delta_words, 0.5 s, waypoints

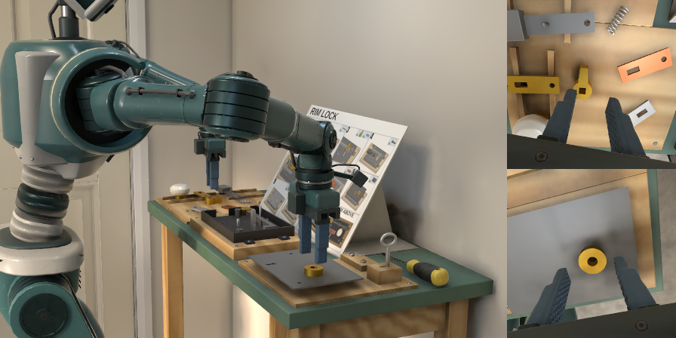R 109 418 1335, 0 100 1, 39 1 -92, 50. L -104 420 1921, 0 100 -1, 25 -1 -97, 34. Base. Camera 477, 0 20 98, 100 0 0

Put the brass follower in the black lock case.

R right 0 L left 6 down 17 away 12 ccw 8 B500500500
